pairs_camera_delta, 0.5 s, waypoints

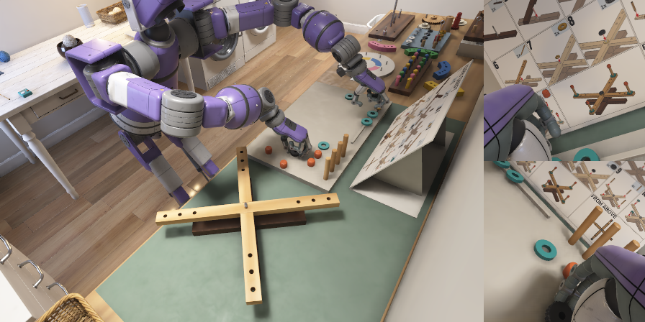R 178 -35 1014, 11 71 70, 95 14 -28, 27, tips 15 27 124, 24 69 125, 6 69 125, -10 40 63. L 440 -186 1056, 9 72 69, -92 -20 33, 23, tips 16 -21 106, 17 -73 107, 6 -44 74, -9 -40 66. Base. Camera 736, -10 -71 -70

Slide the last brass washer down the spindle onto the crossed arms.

R: position x=+0 y=+0 z=+0 grip=-15 thumb thumb_x=+1 thumb_y=+15 thumb_z=-4 index index_x=-1 index_y=-9 index_z=-2 middle middle_x=+0 middle_y=-9 middle_z=-3 ring ring_x=+0 ring_y=+1 ring_z=-5 | L: position x=+70 y=-47 z=+68 rotation rx=-0.2 ry=-9.0 rz=-10.1 grip=+1 thumb thumb_x=+0 thumb_y=+1 thumb_z=+0 index index_x=-1 index_y=+0 index_z=+1 middle middle_x=+0 middle_y=+0 middle_z=+1 ring ring_x=-1 ring_y=+0 ring_z=+0 | base forward=+0 left=+0 turn_left=+0.0
